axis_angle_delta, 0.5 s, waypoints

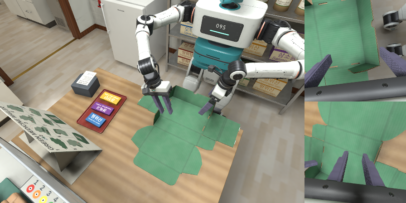R 592 -61 908, -1 37 -93, 13 -92 -37, 37. L 434 87 892, 0 -28 -96, -100 -1 0, 128. Base. Camera 1057 178 1620, -52 -36 -77, -53 85 -4

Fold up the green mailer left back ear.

right position: -4.4 0.5 -1.0; rotation: -0.09 -0.29 0.95 37.6; gripper: 5.2
left position: 4.3 3.4 1.6; rotation: 0.12 0.17 0.98 37.5; gripper: 10.1
base: 0.0 0.0 0.0
